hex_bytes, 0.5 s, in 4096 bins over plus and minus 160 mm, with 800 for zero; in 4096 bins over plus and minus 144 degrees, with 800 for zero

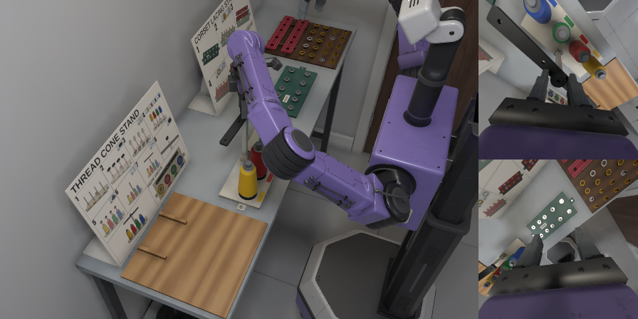R 225 820 1367, -10 99 14, 79 0 61, 64. L 13 905 998, 0 100 0, 16 0 -99, 38. Base. Camera 1131, 0 75 66, 100 0 0

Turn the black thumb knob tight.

8008008008008008005167FE7FC8087FC80149E99C800800800
